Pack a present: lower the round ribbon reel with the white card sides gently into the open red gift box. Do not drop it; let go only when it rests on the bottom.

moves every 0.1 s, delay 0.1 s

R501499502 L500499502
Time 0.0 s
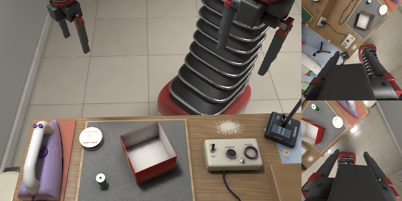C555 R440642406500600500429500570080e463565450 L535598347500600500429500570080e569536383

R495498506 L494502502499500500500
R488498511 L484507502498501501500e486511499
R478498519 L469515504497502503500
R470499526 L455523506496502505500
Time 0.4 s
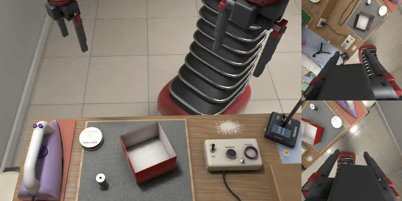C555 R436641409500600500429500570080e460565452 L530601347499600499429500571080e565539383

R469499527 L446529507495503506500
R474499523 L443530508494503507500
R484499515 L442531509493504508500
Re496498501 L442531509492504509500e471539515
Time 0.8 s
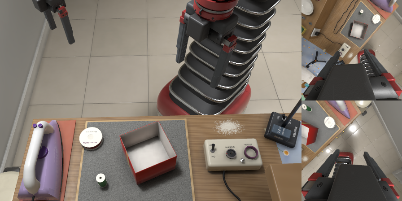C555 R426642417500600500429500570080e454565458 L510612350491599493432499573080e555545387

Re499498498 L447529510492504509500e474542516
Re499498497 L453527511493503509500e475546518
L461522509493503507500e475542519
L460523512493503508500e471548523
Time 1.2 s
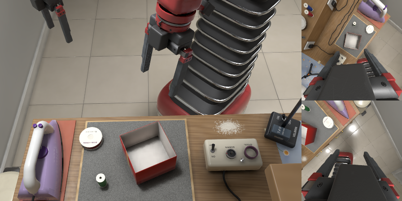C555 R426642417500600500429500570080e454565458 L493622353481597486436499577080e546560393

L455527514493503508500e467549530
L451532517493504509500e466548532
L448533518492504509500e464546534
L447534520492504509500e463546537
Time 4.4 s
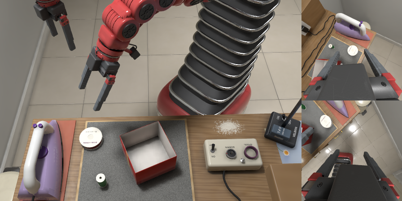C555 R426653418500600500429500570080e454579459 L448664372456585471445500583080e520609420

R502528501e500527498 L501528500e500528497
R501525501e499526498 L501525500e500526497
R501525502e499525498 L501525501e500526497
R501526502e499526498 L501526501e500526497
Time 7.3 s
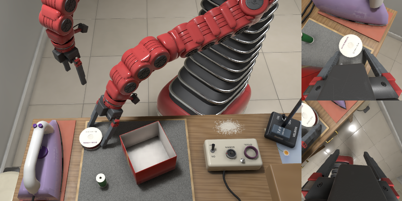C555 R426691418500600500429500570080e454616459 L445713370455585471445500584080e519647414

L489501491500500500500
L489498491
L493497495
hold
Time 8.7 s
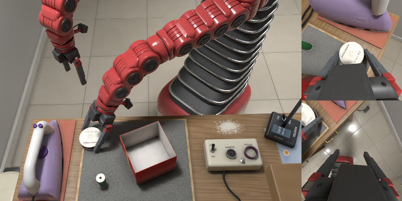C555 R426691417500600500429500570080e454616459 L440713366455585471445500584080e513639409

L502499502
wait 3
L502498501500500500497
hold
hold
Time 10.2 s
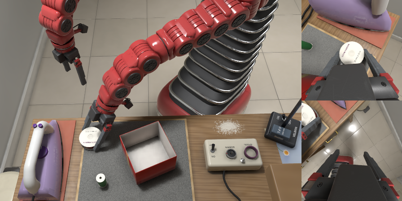C555 R426691417500600500429500570080e454616459 L440713366456585471445500584075e513638409

L501461502
L502449500
L504441500
L511439497500502500500e512471494
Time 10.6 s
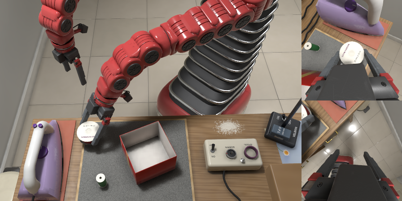C555 R426691417500600500429500570080e454616459 L440698366455585471445500584075e516631409

L524446492500504500500e522477489
L539460485500506500500e533489487
L551478481500507500500e534510491
L558491477500507500500e528527500
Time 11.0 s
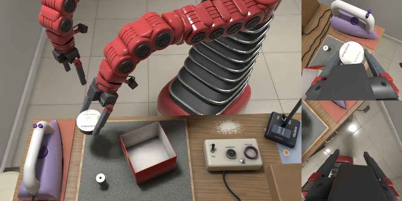C555 R426691417500600500429500570080e454615458 L449681363454584472449500586075e526627406

Re500503499 L562501476501507500500e521534502
L563505477501507499500e520528497
R501499502 L560505477500507499500
L553504480500505499500
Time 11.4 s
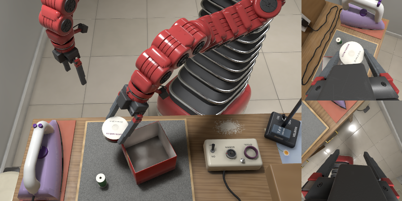C555 R426691417500600500429500570080e454615458 L471680353451584477457499590075e535637406

R501499502 L542502485500504499500
L527502491
L513501496
hold
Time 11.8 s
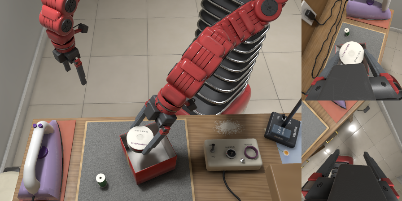C555 R426691417500600500429500570080e454615459 L484681348451584479460500592075e540639403

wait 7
L500499501
hold
hold
hold
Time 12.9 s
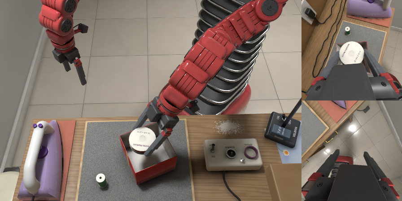C555 R426691417500600500429500570080e454615459 L484681347451585479461500592075e540639403

L500507501
L499517501500501500500
L499528501
L500533500
L500536500
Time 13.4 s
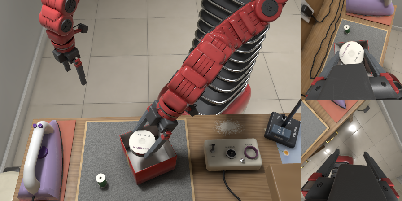C555 R426691417500600500429500570080e454615459 L484689347451585480461500592075e541644403

L501537501
L501537501
L501536501
L500530501
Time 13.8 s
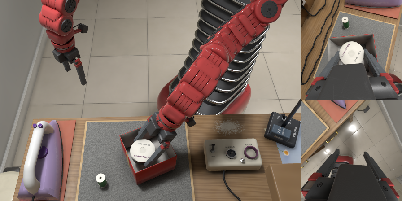C555 R426691417500600500429500570080e454615459 L484702347451585480461500592075e543651404

L501523501
L501515502
L501509501
L500505500
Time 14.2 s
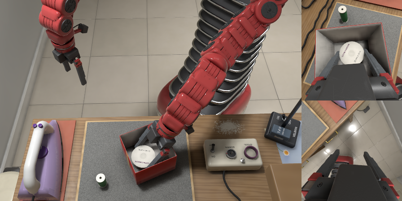C555 R426691417500600500429500570080e454615459 L484711347451585480461500592075e544655404

L500503500
L500501501
hold
hold
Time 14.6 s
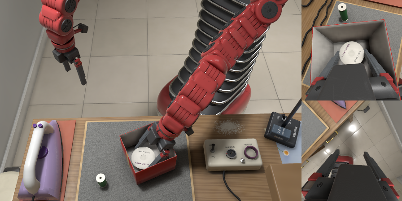C555 R426691418500600500429500570080e454615459 L484712347451585479461500592075e544655404

hold
hold
L501499501500500500500
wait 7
L500499501500500500506
hold
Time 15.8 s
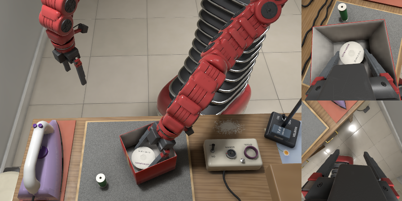C555 R426691417500600500429500570080e454615459 L484712347451585479461500592075e544656404

hold
hold
L501497501
L501492501
L500486501
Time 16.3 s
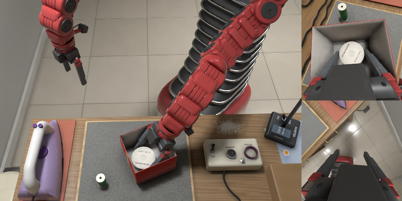C555 R426691417500600500429500570080e454615459 L484712347451585479461500592080e544655404

L499479501
L499474501
L500465501
L501457501
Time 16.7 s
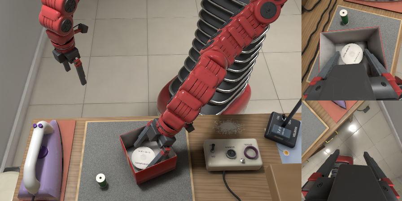C555 R426691417500600500429500570080e454615459 L484705347451585479461500592080e542652405

L502449500
L503449503
L506449504
L510453506
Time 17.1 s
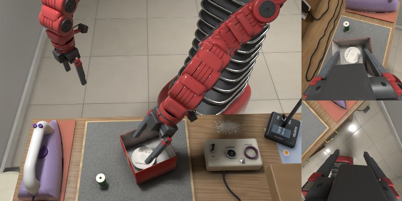C555 R426691417500600500429500570080e454615459 L485688347451584479461500592080e540643404

L511463506
L510473504
L507486503
hold
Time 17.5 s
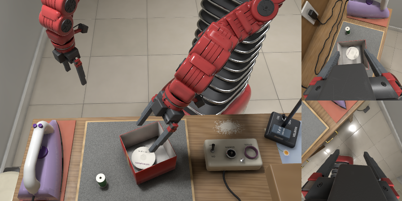C555 R426691417500600500429500570080e454615459 L488676349451584479461500592080e539638405

hold
hold
hold
L500498501
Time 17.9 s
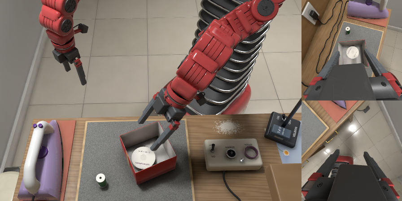C555 R426691417500600500429500570080e454615459 L489675349451585479461500592080e539638405

hold
hold
hold
hold
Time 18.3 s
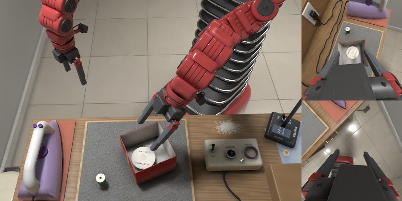C555 R426691417500600500429500570080e454615459 L488675349451585479461500592080e539637404

hold
hold
hold
hold
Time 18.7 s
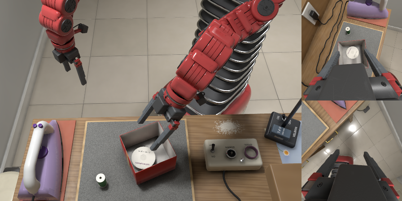C555 R426691417500600500429500570080e454615459 L488675349451585479461500592080e539637404

done
